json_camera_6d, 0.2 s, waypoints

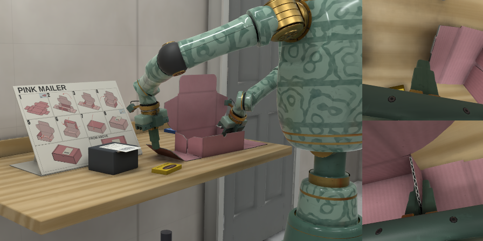R 168 82 1904, -38 75 55, 75 -9 65, 2. L -88 87 1621, 13 95 28, 73 -28 62, 0. Base. Camera 386, 1 -99 -15
{"right": {"position": [0.168, 0.082, 1.904], "rotation": [-0.535, -0.661, 0.526, 0.753, -0.091, 0.652], "gripper": 0.002}, "left": {"position": [-0.088, 0.087, 1.621], "rotation": [-0.665, -0.127, 0.736, 0.735, -0.285, 0.615], "gripper": 0.000}, "base": [0.000, 0.000, 0.000]}

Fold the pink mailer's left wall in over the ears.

{"right": {"position": [0.167, 0.085, 1.904], "rotation": [-0.538, -0.666, 0.516, 0.747, -0.092, 0.659], "gripper": 0.000}, "left": {"position": [-0.071, 0.072, 1.634], "rotation": [-0.665, -0.122, 0.737, 0.707, -0.423, 0.567], "gripper": 0.000}, "base": [0.000, 0.000, 0.000]}
